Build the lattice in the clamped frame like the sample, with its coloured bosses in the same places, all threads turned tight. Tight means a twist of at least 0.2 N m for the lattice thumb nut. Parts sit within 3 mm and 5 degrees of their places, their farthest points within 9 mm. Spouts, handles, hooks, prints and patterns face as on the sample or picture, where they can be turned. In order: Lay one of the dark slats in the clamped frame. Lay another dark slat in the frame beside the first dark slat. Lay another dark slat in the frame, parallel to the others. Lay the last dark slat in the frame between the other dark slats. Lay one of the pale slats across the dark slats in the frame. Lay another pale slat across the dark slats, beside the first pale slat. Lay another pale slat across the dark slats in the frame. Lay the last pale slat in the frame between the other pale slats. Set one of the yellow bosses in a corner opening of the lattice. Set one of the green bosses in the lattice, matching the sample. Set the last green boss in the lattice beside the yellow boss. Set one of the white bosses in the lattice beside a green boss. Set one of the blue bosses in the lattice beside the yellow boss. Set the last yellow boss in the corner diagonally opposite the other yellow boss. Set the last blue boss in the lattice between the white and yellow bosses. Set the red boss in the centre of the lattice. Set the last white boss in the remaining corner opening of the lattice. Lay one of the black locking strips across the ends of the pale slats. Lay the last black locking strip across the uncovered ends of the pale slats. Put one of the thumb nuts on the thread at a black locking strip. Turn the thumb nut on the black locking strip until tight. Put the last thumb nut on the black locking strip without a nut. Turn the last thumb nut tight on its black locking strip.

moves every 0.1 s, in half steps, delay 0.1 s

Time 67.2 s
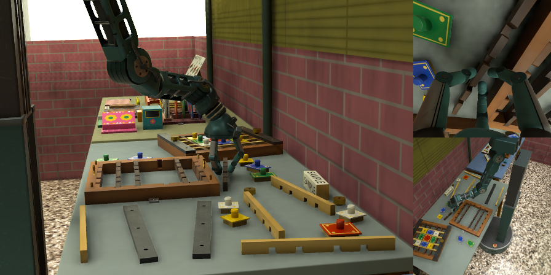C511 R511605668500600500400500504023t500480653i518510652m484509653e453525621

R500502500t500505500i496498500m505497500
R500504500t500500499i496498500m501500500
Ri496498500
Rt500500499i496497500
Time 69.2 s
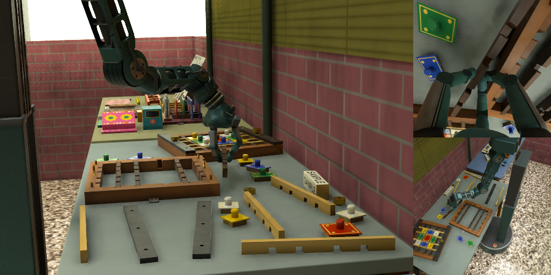C511 R508593668501600500400501503007t500480652i506504650m493504649e449527617

R440464486499494497500
R420478483501492498500
R408490480500490500500
R403500479498488499500
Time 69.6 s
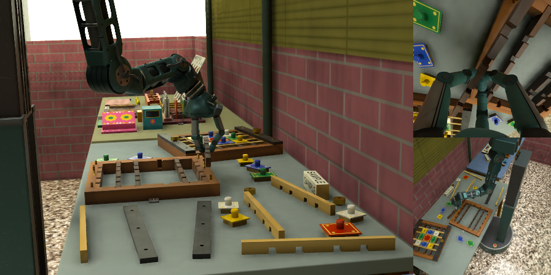C511 R492588664502600501400502497007t500480652i506504650m493504649e439530607

R402504478499490497500
R405506480499492497500
R417510483499492497500
R432516486501492498500
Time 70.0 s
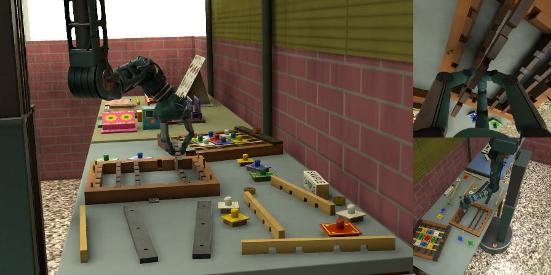C511 R472589660506600500401506490007t500480652i506504650m493504649e432531595

R456522490
R477522494499498502500
R492514497
R498504499
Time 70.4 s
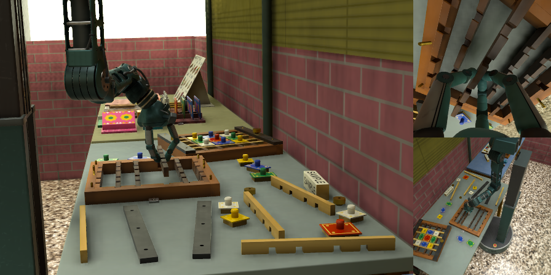C511 R466593658506600500401506488007t500480652i506504650m493504649e432531591

Ri487492491m512492492
hold
hold
R500502500497500498500
R499504502493500496500
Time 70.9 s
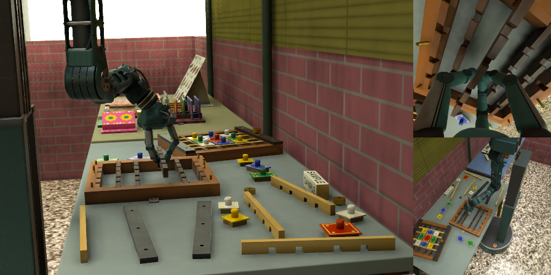C511 R465593658506600499401506488007t500480652i506504650m493504649e432531592

R499506502493500496500i487491491m511492492
R500508500i487491491m511492492
R501508498i487491491m511492492
R501510498i487491491m511492492
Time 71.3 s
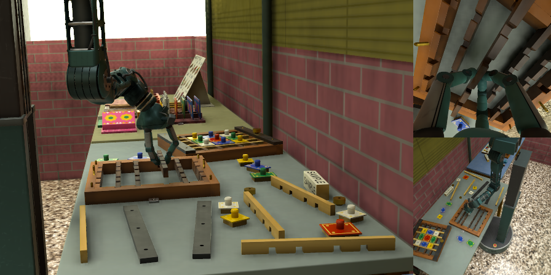C511 R465595658508600496401508488007t500480652i506504650m493504649e433531593

R500510500i487491491m511492492
R501508503i487491491m511492492
R498508506i487491491m511492492
R498506506i487491491m511492492
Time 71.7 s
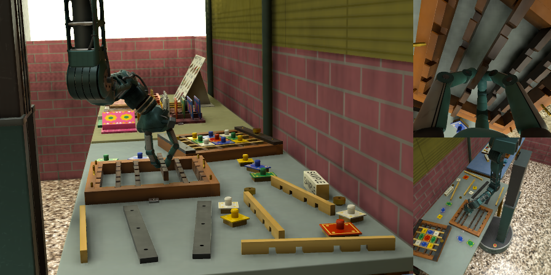C511 R465597659508600496401508488007t500480652i506504650m493504649e433531594

R499506504502500501500i487491491m511492492
R501508503504500501500i487491491m511492492
R501510503506498502500i487491491m511492492
R499510502506500502500i487491491m511492492
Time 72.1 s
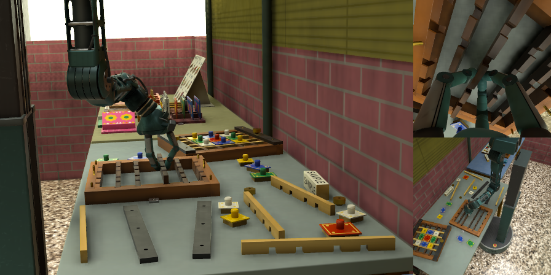C511 R465599659507600499401507487007t500479652i506504650m494504649e433531594

R500510500504500501500i487491491m511492492
R500510500504500501500i488491491m511492492
R500510500i488491491m511492492
R500510500i488491491m511491492
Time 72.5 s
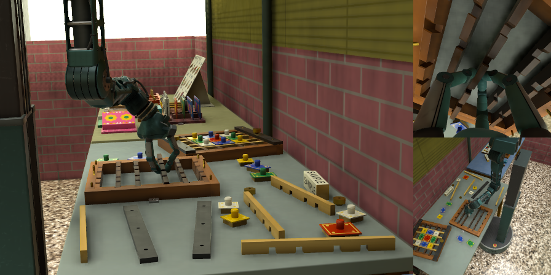C511 R465601658507600502401507488007t500479652i506503650m494504649e432531592

R500510500t500517492i488491491m511491492
R499510502i488491491m511491492
R499510502i488491491m511491492
R500508500i488491491m511491492
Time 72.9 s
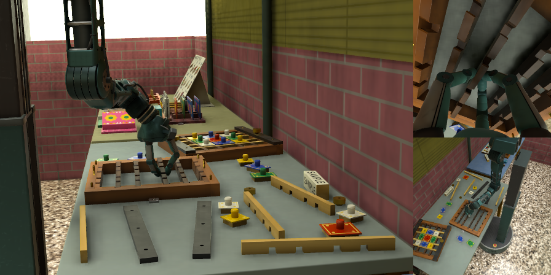C511 R465603659507600501401507488007t500479653i506503650m494504649e432531593

R500506500i488491491
Ri488491492
R500504500i488491492
Ri488491492
R500500500i488491492
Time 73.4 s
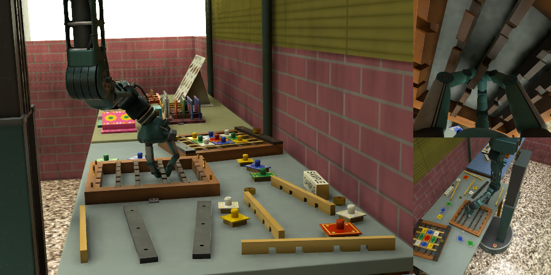C511 R465604659507600502401507488007t500479653i506503650m494504649e432531593

Ri488491492
Ri488491491
Ri489491491
Ri489491491
Rt500510496i494495496m507496496
Rt500501500i499499500m501500500
Rt500499500i501501500m499501500
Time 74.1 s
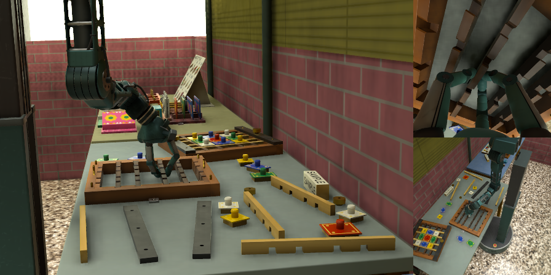C511 R465604659507600502401507488007t500479653i506504650m493504649e432531593

Rt500499500i502501500m498501500
Rt500498499m498501499
Rt500498499i502501500m498501500
Rt500495499i510506500m491505501
Rt500496500i511507502m490506503
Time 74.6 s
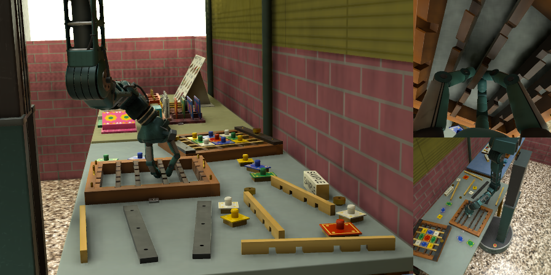C511 R465604659507600502401507488014t500475652i509505651m491505649e432531593

Rt500499500
Rt500502500m495503502
R502494501t500504500
R502482501i502501500m498501501
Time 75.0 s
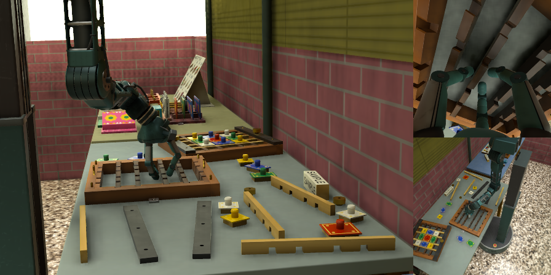C511 R465604659507600502401507488030t500474652i519511652m481511652e432531593

R506470494
R510460485500504500500
R518458469500510500500t500497500i503502500m497502500
R532462449500518500500
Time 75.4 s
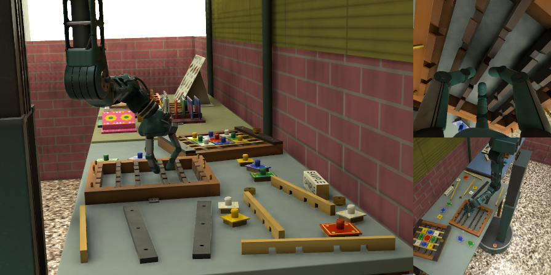C511 R467596657507600502401507490030t500476652i520512652m480512653e431531589

R543470432499524502500
R552476422499528502500
R555482414500532500500
R556482412498532499500
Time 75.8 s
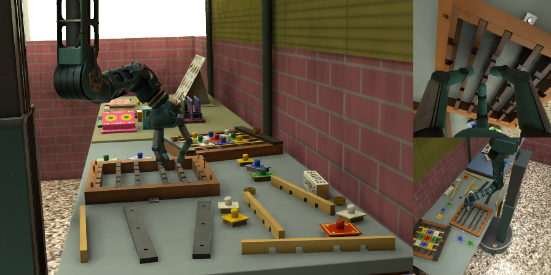C511 R477590641506600501401506509036t500473652i523513652m477513653e425530583

R555482414497532501500
R556482412498532499500
R557482411498532499500
R556484412500532500500
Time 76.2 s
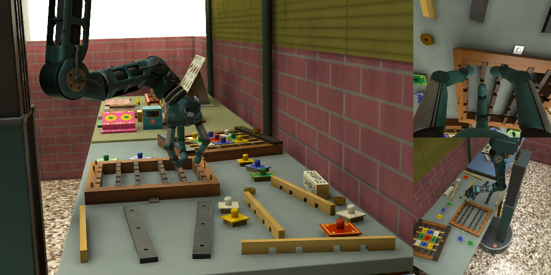C511 R489586622505600499406505533037t500473652i523513652m477513653e419529586

R556482412500532500500
R558482413500532500500
R558484413497532501500
R558484413497530501500
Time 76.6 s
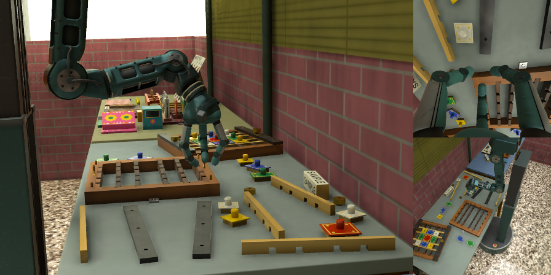C511 R501582603504600499416503555037t500473652i523513652m477513653e423530594

R559482412497530501500
R557482411499532502500
R557482411500532500500
R557482411498532499500
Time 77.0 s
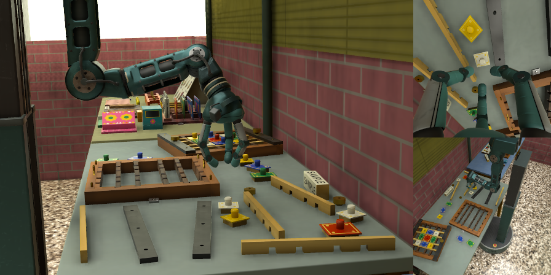C511 R513579583502600499432502573037t500473652i523513652m477513653e437531597

R556480412498532499500
R558480413499532502500
R558482413501532503500
R556482412500532500500
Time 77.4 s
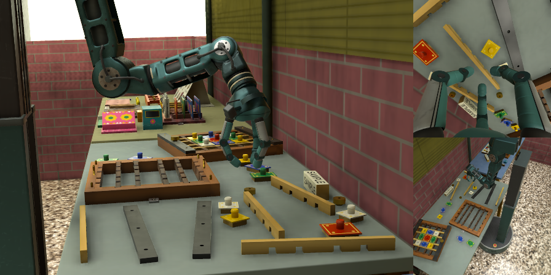C511 R526574564501600499451502587037t500473652i523513652m477513653e455528592

R555482414500532500500
R555482414500532500500
R553482413500532500500
R555482414498530499500
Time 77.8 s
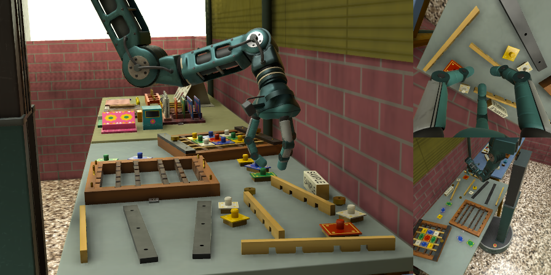C511 R538571545500600500474500597037t500473652i523513652m477513653e474519582

R552482419498528499500
R546484427500526500500
R536488442500520500500
R524492461500514500500
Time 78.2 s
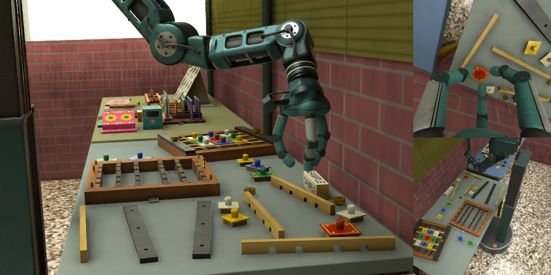C511 R549567528500600500494500600037t500473652i523513652m477513653e489505572

R513494477500508500500
R506496492
hold
hold
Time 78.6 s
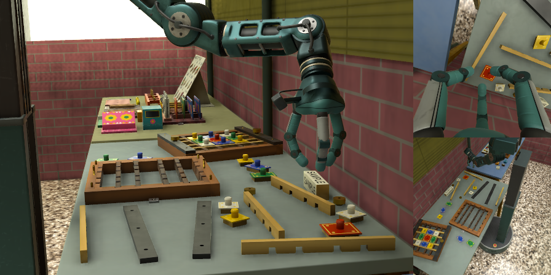C511 R551566524500600500499500600037t500473652i523513652m477513653e492501569

R500500500
R500504500
R500512500e500512500
R500526500e500528500
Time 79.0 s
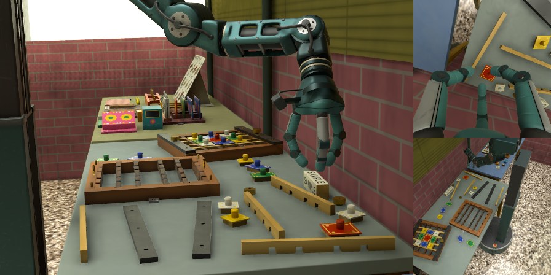C511 R551567524500600500499500600037t500473652i523513652m477513653e492502569

R500538500e500540500
R500548500e500542500
R500550500e501540498
R500544500e500538500
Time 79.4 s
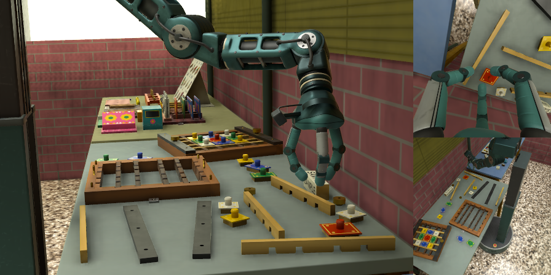C511 R551576524500600500499500600037t500473652i523513652m477513653e492511569

R500540500e500538500
R500538500e500538500
R500538500e500540500
R500540500e500540500
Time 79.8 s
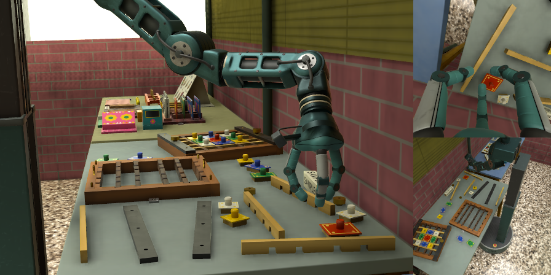C511 R551585524500600500499500600037t500473652i523513652m477513653e492519569

R500538500e500540500
R500538500e500540500
R500538500e500540500
R499534502e500542500
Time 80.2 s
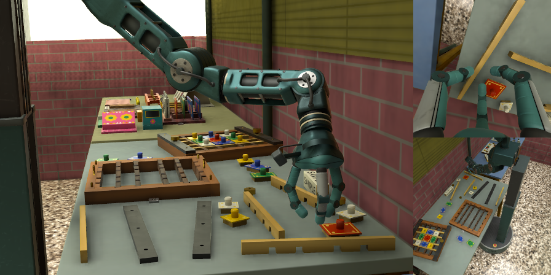C511 R551594524500600500499500600037t500473652i523513652m477513653e492528569

R500522500e499538502
R500510500e499520502
Re500504500
hold
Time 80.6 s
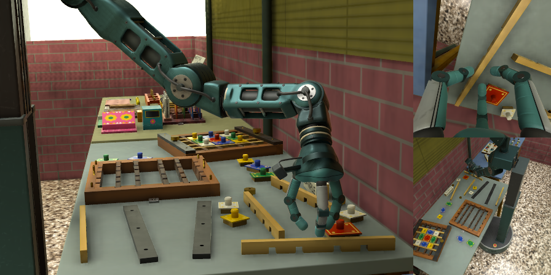C511 R551598524500600500499500600037t500473652i523513652m477513653e492533569

hold
hold
R503512502500502500500m501500500
R505524503t500504499i494497498m506497498
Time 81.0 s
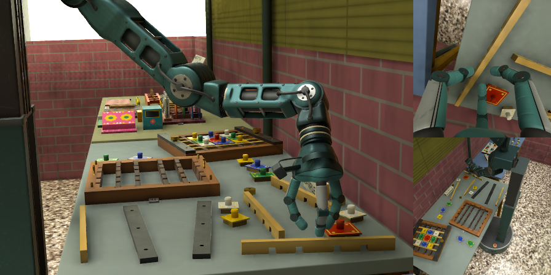C511 R551599524500600500500500600037t500473652i523513652m477513653e492532569

R503524502500502500500t500502500i498499500m502499500
R500518500t500502499i497498499m503498499
R499516502t500509497i489494495m511494495
R499512502t500504501i497498501m503498501
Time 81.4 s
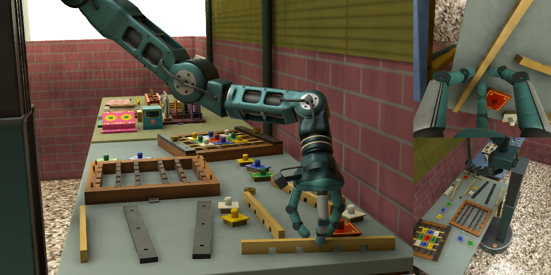C511 R552603524500600500501500600026t500477651i518510651m482510651e494531569

R500508500t500507502
R500506500t500495502i501501503m499500503
Ri497498501m503498501
R500502500m505497500
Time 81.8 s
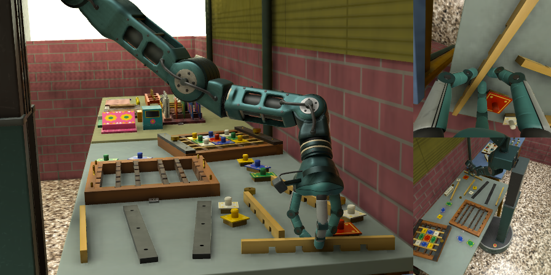C511 R552605524500600500501500600022t500478653i516509653m485509653e494530569

Ri495497500m505497500
Ri495497500m505497500
Ri495497500m505497500
Ri495497500m506497500
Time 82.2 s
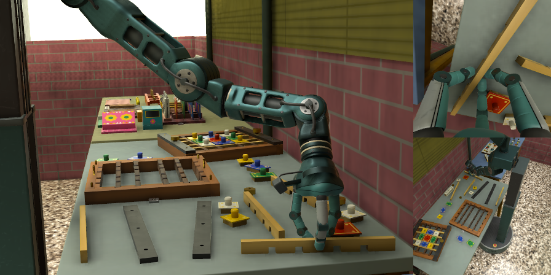C511 R552605524500600500501500600015t500476653i510506653m490506653e494530569

Ri495497500m506497500
Ri495497499m505497499
Rt500510496i489494493m511493492
Rt500519492i479488484m522487483
